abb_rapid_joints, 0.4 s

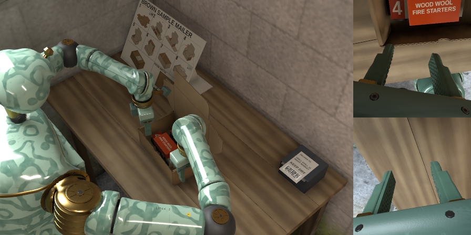R joints 80 46 -80 115 115 -113 23, 428 -191 178, 1 0 -100, 99 -14 1, 51. L joints 82 24 -86 100 111 -110 85, 453 73 153, 1 1 -100, -43 -90 -1, 50. Torso joints 344. Base. Camera -53 -780 1283, 40 54 -74, 77 -63 -4
T_ROB_R: MoveAbsJ [79.7,46.1,-80.0,114.9,115.3,-113.3,22.9], vmax, fine, tool0;
T_ROB_R: g_MoveTo 50.5;
T_ROB_L: MoveAbsJ [81.6,24.1,-86.1,99.6,111.2,-109.9,85.2], vmax, fine, tool0;
T_ROB_L: g_MoveTo 49.8;
Set_torso [343.6];
Set_base [0.0,0.0,0.0];

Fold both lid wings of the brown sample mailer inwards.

T_ROB_R: MoveAbsJ [89.9,33.6,-79.1,93.7,125.2,-120.1,16.8], vmax, fine, tool0;
T_ROB_L: MoveAbsJ [83.5,26.6,-79.8,93.8,117.2,-116.9,52.1], vmax, fine, tool0;
